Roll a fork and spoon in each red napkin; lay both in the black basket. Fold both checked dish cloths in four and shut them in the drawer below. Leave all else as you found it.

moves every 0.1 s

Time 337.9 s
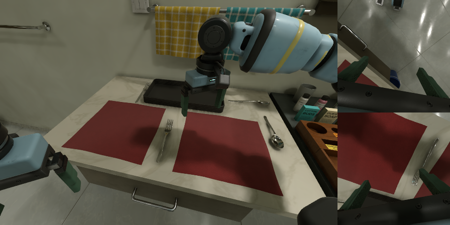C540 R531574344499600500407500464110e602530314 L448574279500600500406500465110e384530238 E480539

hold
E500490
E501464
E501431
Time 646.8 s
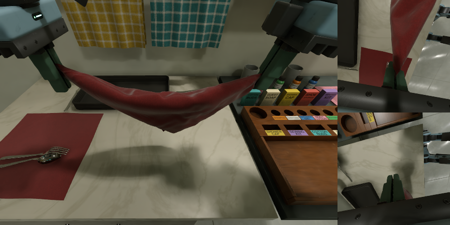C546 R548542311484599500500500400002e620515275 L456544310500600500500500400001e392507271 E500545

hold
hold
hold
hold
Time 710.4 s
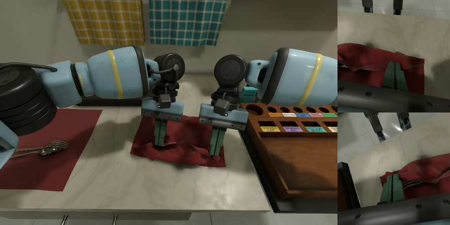C546 R536594304487584448403500523002e608540290 L499596313488584447403500523002e441542299 E500545

R501504510495502501500 L502507513494502501500e523501500
R501502506497501500500 L502504508497502501500e515499499
Le506500500
hold
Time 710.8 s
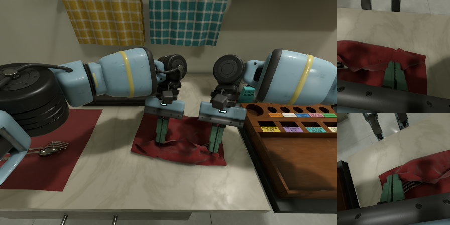C546 R537594306486582445403500524002e606542291 L499598316486582444403500525002e447542299 E500545

hold
hold
R500501503498499501500 L500501501499499500500
R500502505496498501500 L500502502497498500500
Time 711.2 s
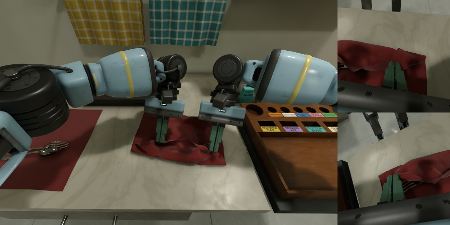C546 R537594307486581443403500523002e606542291 L499598316486581443403500523002e447542299 E500545

R500503506496498501500 L500502502497498501500
R500502506496498501500 L500501502497498501500
R500502506496498501500 L501501502498498501500
R500502506496498501500 L500501503498497501500
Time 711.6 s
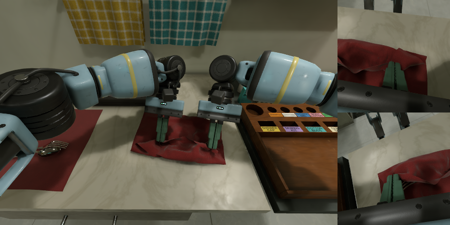C546 R537595310487577438402500520002e602544293 L499599317487578439402500520002e450544299 E500545

R500502506496497500500 L500501503497497501500
R501502506497498500500 L500501502497498500500
R500501504498499500500
hold
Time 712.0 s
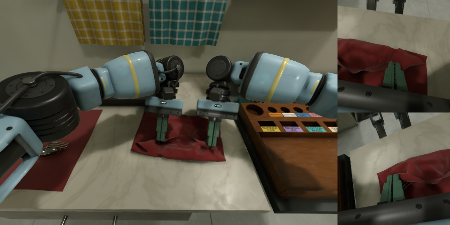C546 R537596312488574434402500518002e599546294 L499599318489576436402500518002e451545299 E500545

R500500500 L500500500
hold
hold
hold
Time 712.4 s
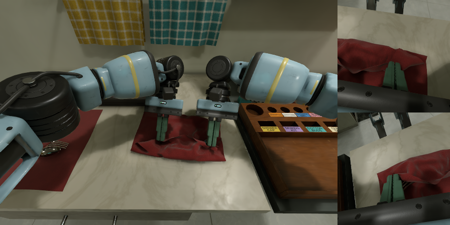C546 R537596312488574434402501518002e598546294 L499599318489576437402500518002e451545299 E500545

hold
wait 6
R500500500500500500524 L500500500500500500524
R502500500 L499500500
R503499501500500500522 L497499501500500500521
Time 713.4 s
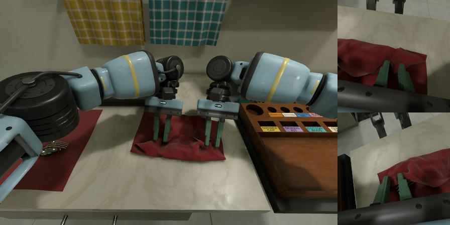C546 R537596312488574434402501518025e599546294 L499599318489576437402500518027e451545299 E500545

R502494505e499495500 L497495506
R501489508e495491502 L499490510
R501486510 L500488512
R501487511501500500500 L499489513501500500500e516490499
